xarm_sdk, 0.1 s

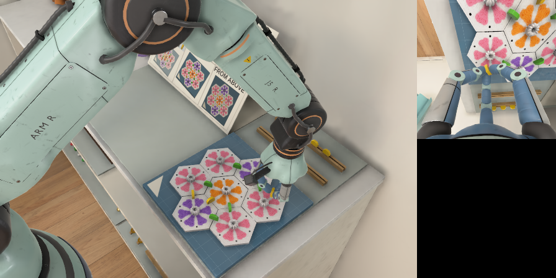R 492 -120 77, 1 6 -100, 52 85 5, 4, tips 0 -9 146, 13 7 146, -6 3 146. Base. Camera 74 -425 776, 41 54 -73, 79 -61 -1
arm.set_servo_cartesian([491.8, -120.4, 77.2, 177.1, -1.3, 148.5])
arm.set_gripper_position(23)
arm.move_thumb(0.0, -8.6, 145.8)
arm.move_index(12.7, 7.0, 146.1)
arm.move_middle(-5.9, 3.0, 145.7)
base.move(0.0, 0.0, 0.0)

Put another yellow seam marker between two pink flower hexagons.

arm.set_servo_cartesian([455.7, -117.7, 76.2, 177.1, -2.8, 134.5])
arm.set_gripper_position(0)
arm.move_thumb(0.0, -5.5, 143.5)
arm.move_index(6.5, 3.6, 143.3)
arm.move_middle(-0.5, 0.5, 142.1)
base.move(-0.1, 0.1, 0.0)
